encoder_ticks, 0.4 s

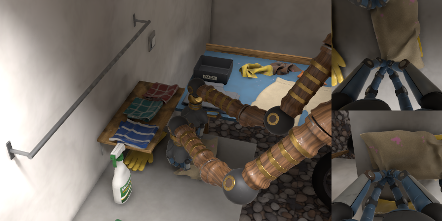R joints -51 35 84 85 -31 -89 -83, 649 -244 951, 2 5 -100, 62 78 5, 4, tips 0 -12 180, 12 0 180, 0 12 180, -13 1 180. L joints 24 37 -79 77 47 -75 86, 637 -55 958, -1 -28 -96, -78 -60 18, 0, tips 0 10 178, 13 0 178, 2 -6 176, -9 0 178. Torso joints 665. Base. Camera 279 1205 2206, 27 -76 -59, -95 -32 -1
1463,2441,3008,3014,1693,1034,1108,4,0,-12,180,12,0,180,0,12,180,-13,1,180,2324,2468,1153,2929,2583,1197,3028,0,0,10,178,13,0,178,2,-6,176,-9,0,178,665,0,0,2048

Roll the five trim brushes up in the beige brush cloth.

1462,2438,3025,3037,1727,1013,1083,0,0,16,161,-26,0,152,0,-24,152,25,0,152,2324,2468,1153,2929,2583,1197,3027,0,0,-14,162,-20,0,153,0,21,154,24,0,153,665,0,0,2048
